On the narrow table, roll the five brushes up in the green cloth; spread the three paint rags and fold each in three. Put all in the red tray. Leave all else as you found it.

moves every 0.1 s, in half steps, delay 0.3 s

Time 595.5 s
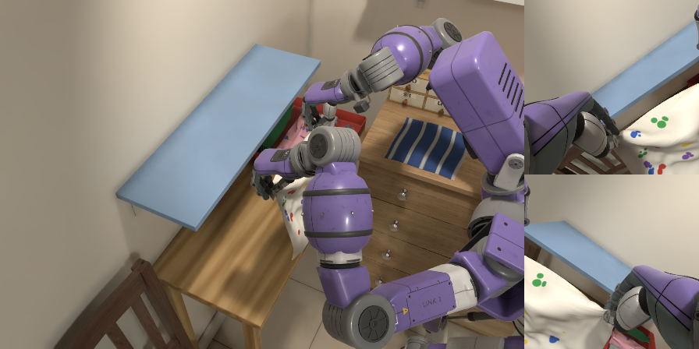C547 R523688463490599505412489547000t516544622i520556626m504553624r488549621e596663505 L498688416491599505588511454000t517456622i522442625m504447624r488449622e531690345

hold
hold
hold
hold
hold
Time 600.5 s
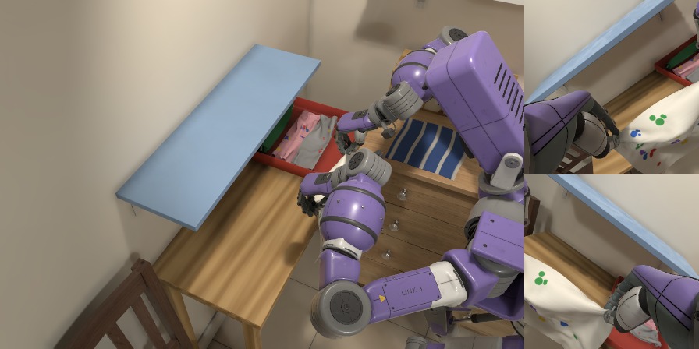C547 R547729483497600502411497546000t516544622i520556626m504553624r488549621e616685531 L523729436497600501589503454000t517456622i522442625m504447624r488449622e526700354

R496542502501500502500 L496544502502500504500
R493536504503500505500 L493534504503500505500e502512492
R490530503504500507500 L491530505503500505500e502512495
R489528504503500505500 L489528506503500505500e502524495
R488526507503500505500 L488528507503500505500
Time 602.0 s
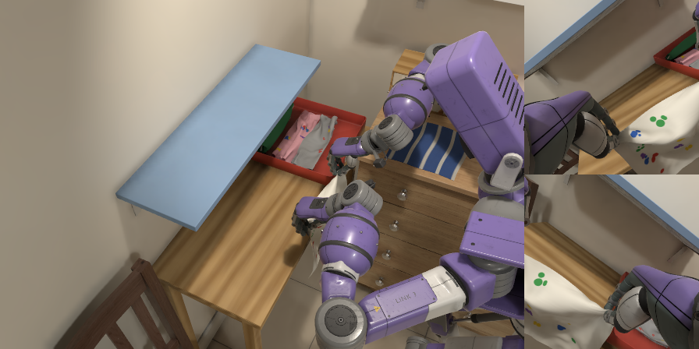C547 R543751484491599505411490545000t516544622i520556626m504553624r488549621e613698533 L519750438491599504588510455000t517456622i522442625m504447624r488449622e527713351

hold
hold
hold
hold
hold
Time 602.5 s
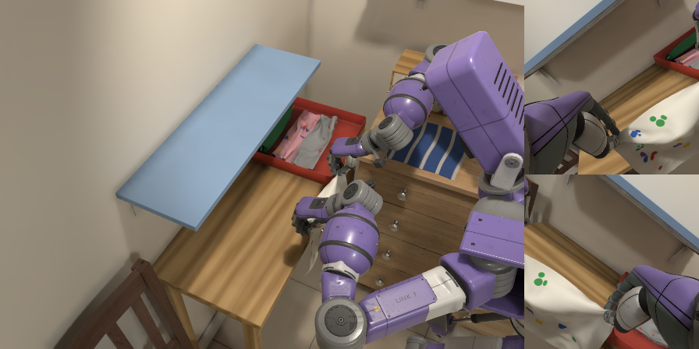C547 R543751484491599505411490545000t516544622i520556626m504553624r488549621e613698533 L519750438491599504588510455000t517456622i522442625m504447624r488449622e527713351

hold
hold
hold
hold
hold
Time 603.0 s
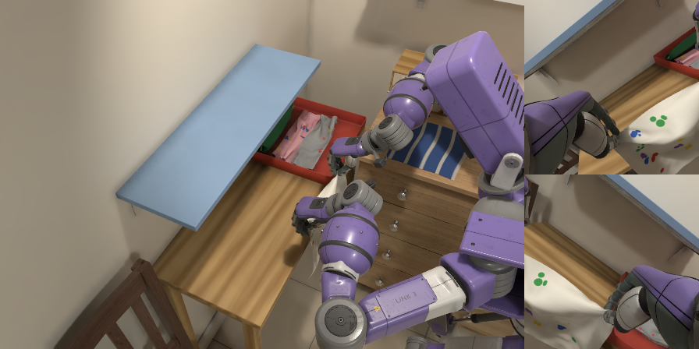C547 R543751484491599505411490545000t516544622i520556626m504553624r488549621e613698533 L519750438491599504588510455000t517456622i522442625m504447624r488449622e527713351

hold
hold
hold
hold
hold
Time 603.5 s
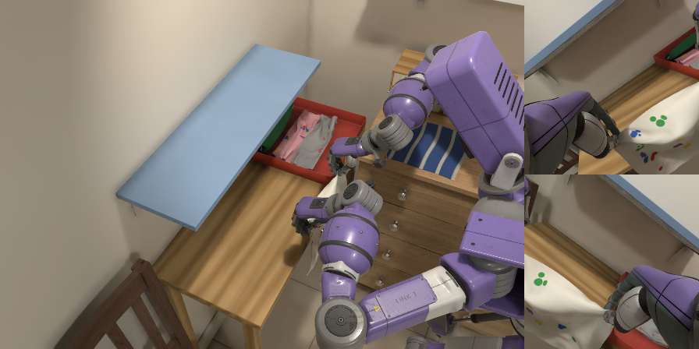C547 R543751484491599505411490545000t516544622i520556626m504553624r488549621e613698533 L519750438491599504588510455000t517456622i522442625m504447624r488449622e527713351

hold
R498502501 L498504501
R488514507501500502500e497502499 L487514505501500502500
R477526512 L476526511502500504500
R471530514502500504500 L472530515502500504500
R469532514500500504500 L472532515502500504500
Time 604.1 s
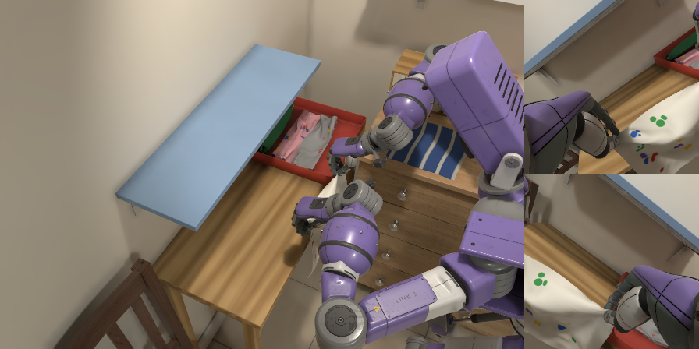C547 R543751484491599505411490545000t516544622i520556626m504553624r488549621e613698533 L519750438491599504588510455000t517456622i522442625m504447624r488449622e527713351

R470530516500500504500 L471532514502500504500
R472530515502500504500 L471530514502500504500
R472530515502500504500 L472530515502500504500
R472530515502500504500e490514494 L472530515502500504500
R473530513502500504500e490514494 L472530515502500504500
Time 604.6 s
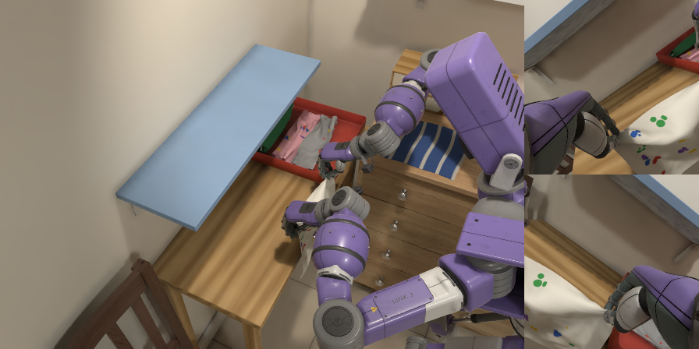C547 R536759488488599506412487545000t516544622i520556626m504553624r488549621e612703532 L512759441488599506588513455000t517456622i522442625m504447624r488449622e527718352

R471528514503500505500e490514494 L471530514502500504500
R472526515 L473526513
R472524515500500500500 L474524514
R473522513497500499500 L472524515501500497500
R471524514 L472524515
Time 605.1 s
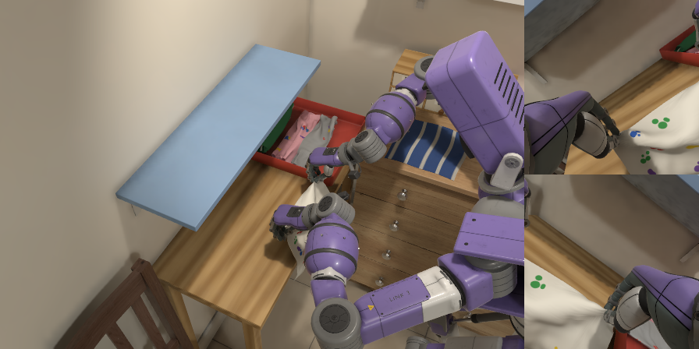C547 R528767492485599508412483545000t516544622i520556626m504553624r488549621e609707531 L504767446485599507588517455000t517456622i522442625m504447624r488449622e527722355

R472522515499500498500 L473522513e497502515
R472522515 L471522514500500500500
R474522514 L471520514499500498500
R473522513499500498500 L474522514
R471520514 L472520515
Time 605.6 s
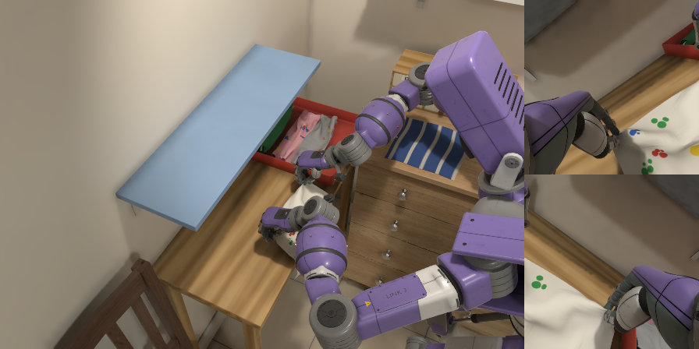C547 R521773496486599507412484545000t516544622i520556625m504553624r488549621e606711529 L497773449486599507588516455000t517456622i522442625m504447624r488449622e527724359

R472520515e482506487 L471518514499500498500
R472516515499500498500e482500487 L471516514
R469512514498500496500 L470514516499500498500
R469512514498500496500 L470512516498500496500
R470512516498500496500 L469510514498500496500
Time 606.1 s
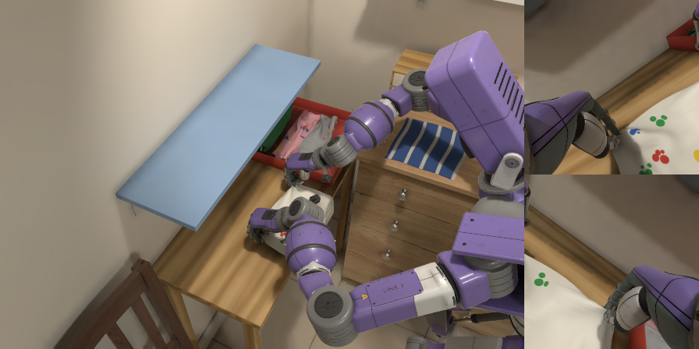C547 R512780500488599506412486545000t516544622i520556626m504553624r488549621e601713526 L488780454488599506588513455000t517456622i522442625m504447624r488449622e526726364

R468510517498500496500 L468510517498500496500
R467510515498500496500 L468510517498500496500
R469510514498500496500 L470510516498500496500
R469510514498500496500 L469510514498500496500e497494531
R472508515 L471508514498500496500
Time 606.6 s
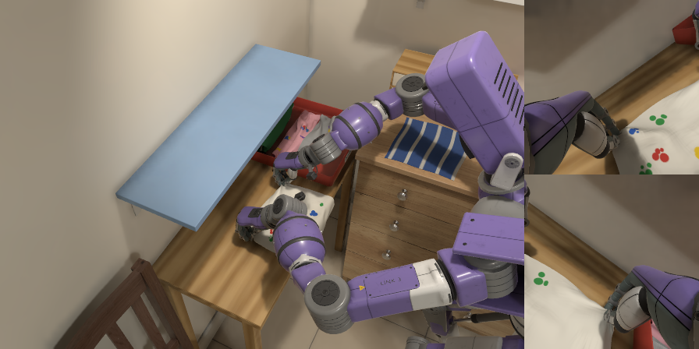C547 R504783505492600504411491545000t516544622i520556626m504553624r488549621e596715521 L480783458491600504589510454000t517456622i522442625m504447624r488449622e525727372

R474506514498500496500 L474504514498500496500
R473504513498500496500 L474504514498500496500
R474504514498502496500 L473504513498500496500
R474504514498500496500 L473504513498500496500
R473504513498500496500 L474504514498500496500
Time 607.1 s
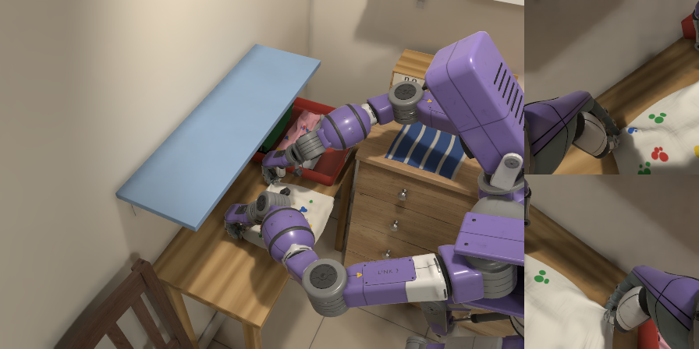C547 R496785509495600502411495545000t516544622i520556626m504553624r488549621e590717515 L472785462495600502589505454000t517456622i522442625m504447624r488449622e525726380

R473504513 L475504513498500496500
R475504513498500496500 L475504513
R486502508 L486502508
L495500503500500500500
hold
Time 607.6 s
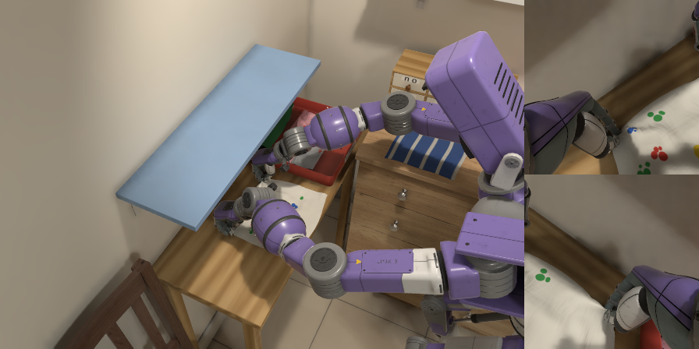C547 R488787512499600500411499546000t516544622i520556626m504553624r488549621e584719507 L465787466500600500589500454000t517456622i522442625m504447624r488449622e526726391

L500500500
hold
R498500501
R496502502 L496502502
R495506503 L495506503
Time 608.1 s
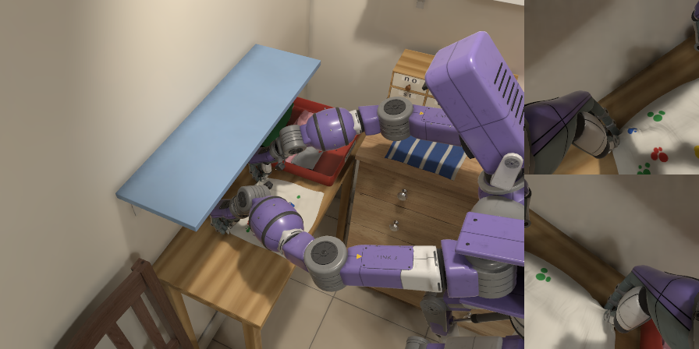C547 R487787513500600499411500545000t516544622i520556626m504553624r488549621e582720504 L463787467500600500589500454000t517456622i522442625m504447624r488449622e526726394

R493506504t501511496i500489496m501498499r500502500 L493504504t500491496i498511496m500502499r500499500
R493502504t499500500i500497498m500502500r500507500 L494502501t499502501i499503499m500497501r500494500
R495500503t499491502i500503500m500506501r500509500 L494500501t498509503i500499500m500494502r500492500
R496500502i500502500 L495500503t498511503i500498500m500494502r500493500
R496500505t499488502i500506500m500507501r500507500 L495500503t499512502i500495500m500493501r500494500
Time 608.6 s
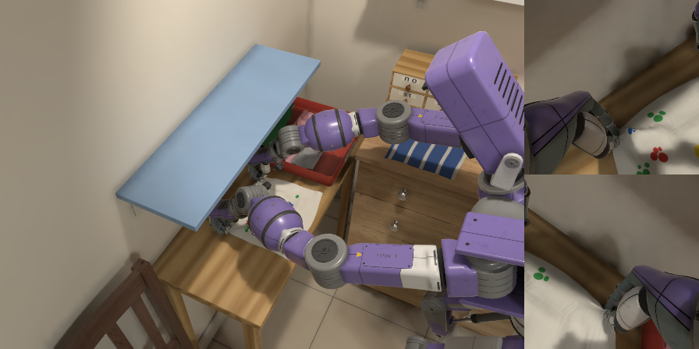C547 R485788514500600499411500545000t517544622i521556626m504553624r488551621e581721502 L462787467500600500589500454000t517456622i521442625m504447624r488448622e527726395

Rt499495501i500503500m500503500r500504500 L496500502t500504500i500498500m500498500r500498500
R497500504t500494500i500505500m500505500r500506500 L496500500t500505500i500495500m500495500r500495500
R496500505t500499500i500502500m500502500r500502500 L496500500t500501500i500498500m500498500r500498500
Rt500495500i500505500m500505500r500505500 L496500502t500505500i500494500m500494500r500494500
R496500502t500498500i500502500m500502500r500502500 L496500502t500502500i500498500m500498500r500498500
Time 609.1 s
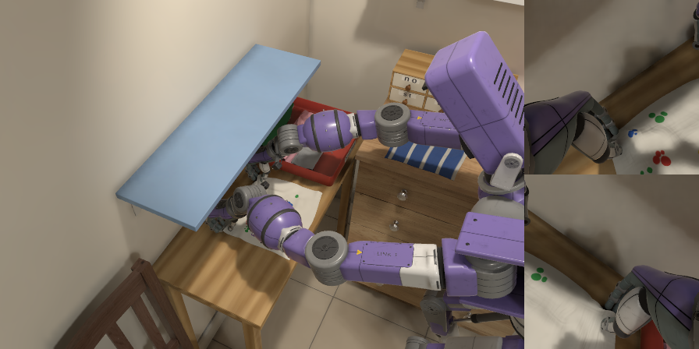C547 R484788515500600499411500545015t515532625i521561625m504561625r488562621e579722499 L460788468500600500589500454014t515468625i521439625m504439625r488439622e527726397

Rt500494500i500506500m500506500r500506500 L496500502t500506500i500494500m500494500r500494500
R496500502i500504500m500504500 L496500500
R496494502 L496494500
R498488501 L498488501
R501484502 L500484500
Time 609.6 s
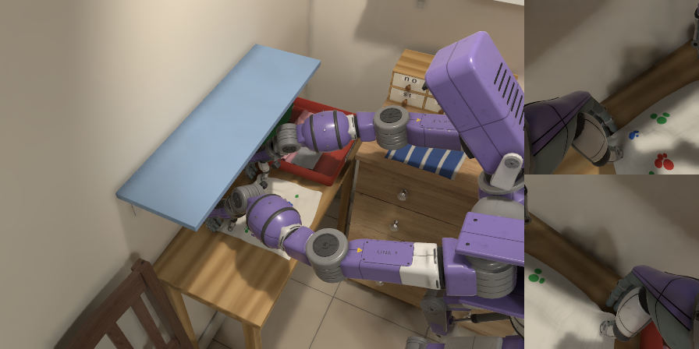C547 R484788516500600499411500545027t515526625i521568625m504568625r488568621e578722497 L459788468500600500589500454027t515474625i521432625m504432625r488431622e528726399

R501484502 L500484500
R500490500 L500490500
R498496501
hold
hold
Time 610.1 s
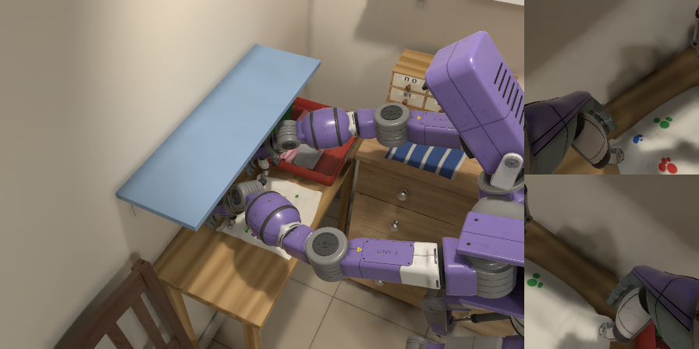C547 R483784516500600500411500545031t515524625i521570625m504570625r488570621e578720498 L459784468500600500589500454031t515476625i521430625m504430625r488429622e527725399

R500500500504500503500t500498500i500502500m500502500r500502500
R501502502503500505500
R500502504504500507500t500495500i500505500m500505500r500505500
R499502503504500507500t500498500i500502500m500502500r500502500
R499500503503500505500t500494500i500506500m500506500r500505500e507492512
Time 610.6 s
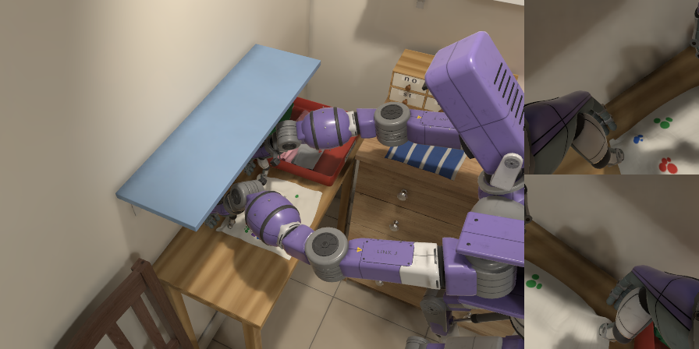C547 R483784516499600501411498545033t515523624i521571625m504571625r488572621e579720498 L459784468500600500589500454031t515476625i521430625m504430625r488429622e527724399

R499500503503500505500t500498500i500502500m500502500r500501500
R499500503504500507500t500494500i500506500m500506500r500506500
R499502503502500508500t501498500i500502500m500502500r500502500
R499502503501500506500t501493500i500506500m500506500r500507500
R498502501503500505500
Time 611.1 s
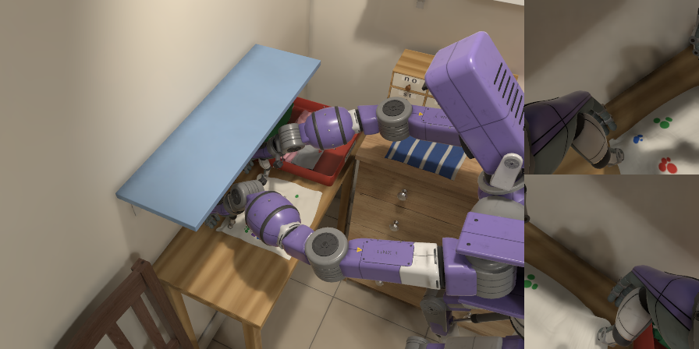C547 R483784517493600504411492545044t514517624i521576625m504577625r488577621e581719502 L459784468500600500589500454031t515476625i521430625m504430625r488429622e527725399

Rt500496500
Rr500501500
hold
hold
R500506500
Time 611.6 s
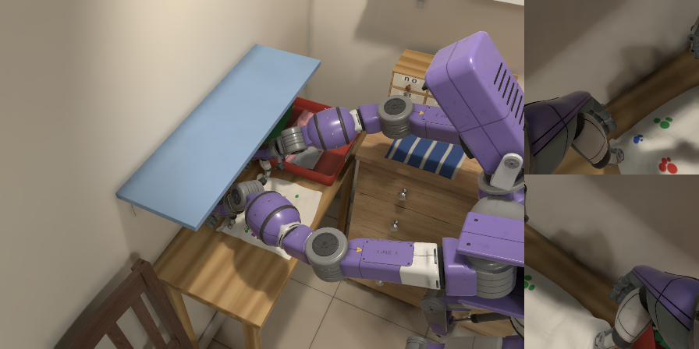C547 R482785518488599506412486545058t515510625i521583625m504583625r487584621e582720505 L459784468500600500589500454031t515476625i521430625m504430625r488429622e527724399

R500510500
R500512500
R500510500
R504506498
R509504495
R511504496
R513502495
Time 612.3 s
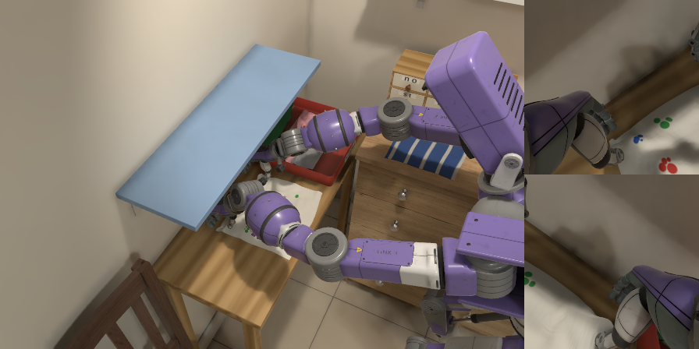C547 R482787518488599506412486545058t515510625i521583625m504583625r487584621e582721504 L459784468500600500589500454031t515476625i521430625m504430625r488429622e527724399

R514502492t500498500
R514502492
R516502491t500497500
R517502493
R519502492
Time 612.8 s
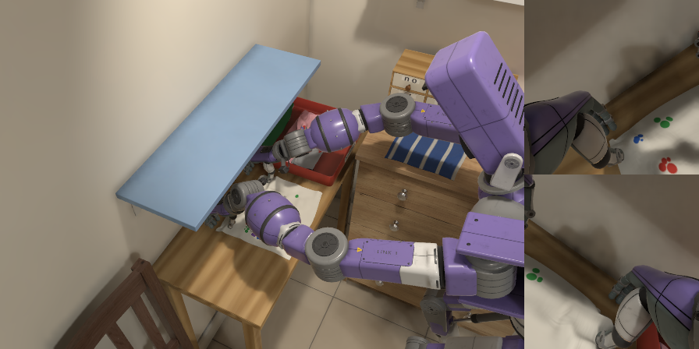C547 R485787516488599506412487545056t515512624i521583625m504583625r487584621e584720508 L459784468500600500589500454031t515476625i521430625m504430625r488429622e527724399

R516502491t500497500
R511502494
Re502494504
hold
hold
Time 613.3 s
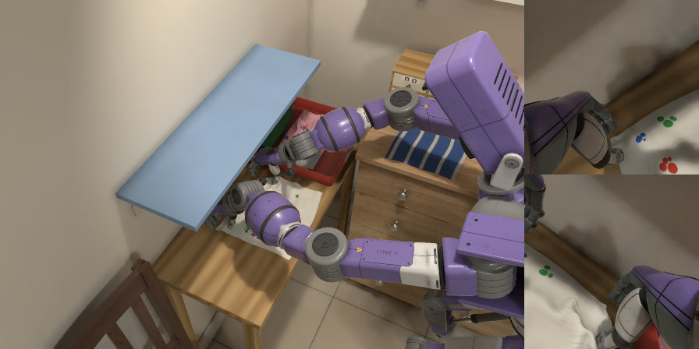C547 R490787514488599506412486545057t515511624i521583625m504583625r487584621e588719513 L459784468500600500589500454031t515476625i521430625m504430625r488429622e527724399

R499502494
R498502488
R499502485
R497502486
R497502486
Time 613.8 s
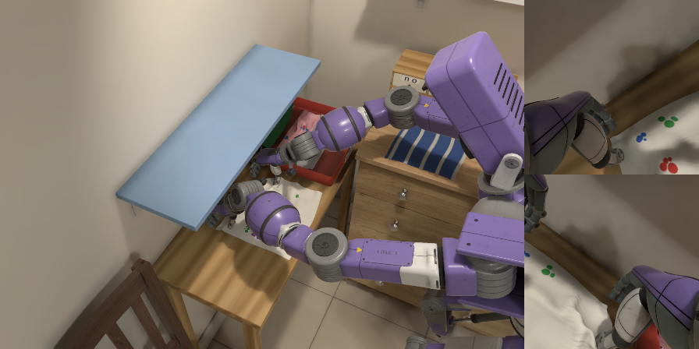C547 R490787513488599506412487545058t515510624i521583625m504583625r487584621e588718513 L459784468500600500589500454031t515476625i521430625m504430625r488429622e527725399

R497502486
R498502483t501500500
R498502483
R498502483
R498502488
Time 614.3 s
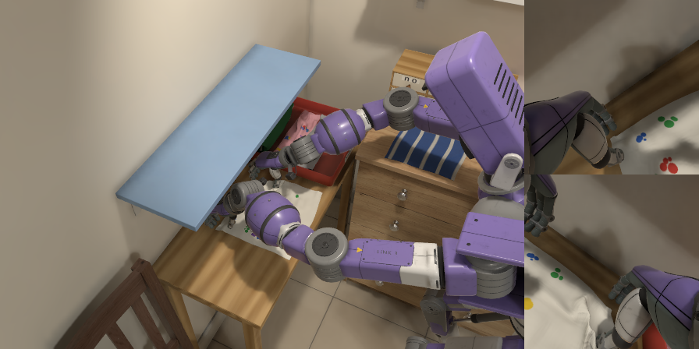C547 R489787510488599506412487545059t514509624i521583625m504583625r487584621e587718512 L459784468500600500589500454031t515476625i521430625m504430625r488429622e527725399

R499502494
R499502498
Rt502500500
hold
hold
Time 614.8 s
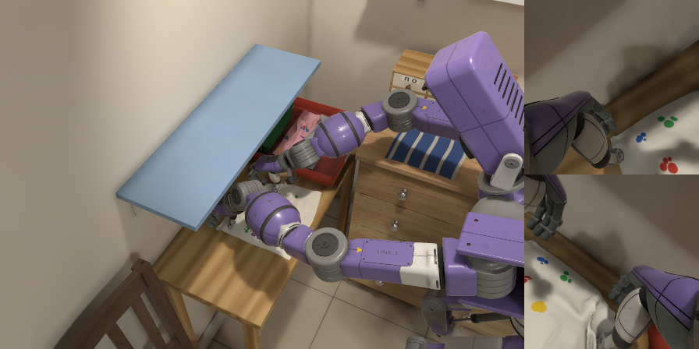C547 R489787506488599506412487545059t514510624i521583625m504583625r487584621e586719510 L459784468500600500589500454031t515476625i521430625m504430625r488429622e527725399

R497502506
R493502513t501501500
R492502515
R492502515
R492502514
R492502515501500502500t499501501
R492502515
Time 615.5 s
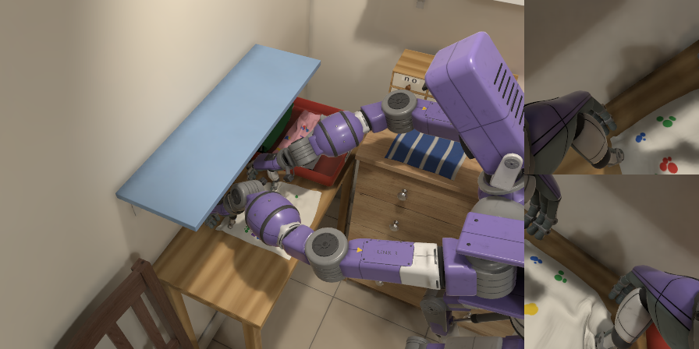C547 R488787509488599506412487545058t516510624i521583625m504583625r487584621e586719510 L459784468500600500589500454031t515476625i521430625m504430625r488429622e527725398

R492502515
R491504516t498502500
R492504518
R493504517
R492504515
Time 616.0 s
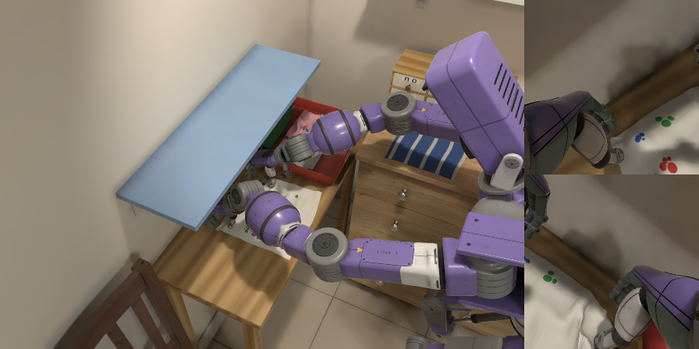C547 R486787512488599506412486545059t516510625i521583625m504583625r487584621e585720509 L459784468500600500589500454031t515476625i521430625m504430625r488429622e527725398

R492504515
R492504518t499501499
R492504518
R492502515
R496502509t499500500
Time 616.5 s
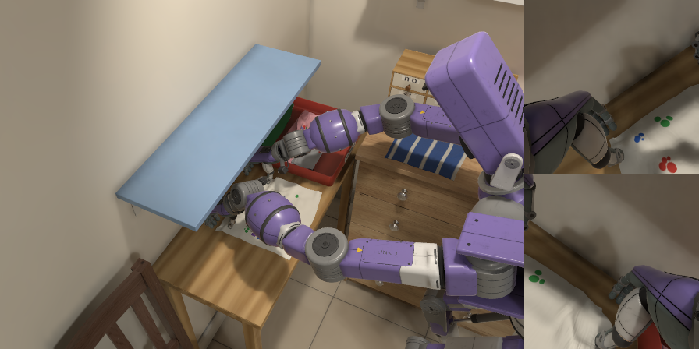C547 R484787517488599506412487545057t515511625i521583625m504583625r487584621e584721507 L459784468500600500589500454031t515476625i521430625m504430625r488429622e527725399

hold
hold
R498496501499500498500t500501500i500499500m500499500r500498500
R498490501498500496500t500503500i500497500m500497500r500497500 L500500504
R497486499498500496500t501506500m500498500r500494500
